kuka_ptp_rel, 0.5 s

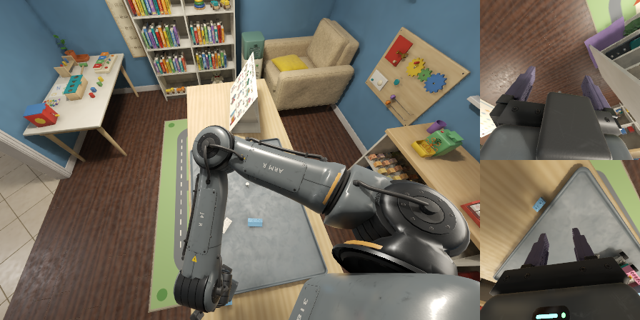R joints 83 1 -119 118 -68 -20 -72, 232 -4 104, 0 -1 -100, 99 14 0, 48. L joints -12 109 -51 105 -25 5 101, 207 611 97, 0 0 -100, 0 -100 0, 94. Torso joints 563. Base. Head -55 58. Camera 200 -57 832, 31 -44 -85, -82 -58 0

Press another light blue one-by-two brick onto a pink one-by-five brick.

R: PTP_REL {A1 -8.96, A2 -10.59, A3 -4.20, A4 -10.32, A5 1.48, A6 -4.37, A7 -27.90}
L: PTP_REL {A1 -0.01, A2 -0.08, A3 0.11, A4 -0.01, A5 -0.08, A6 -0.04, A7 0.01}
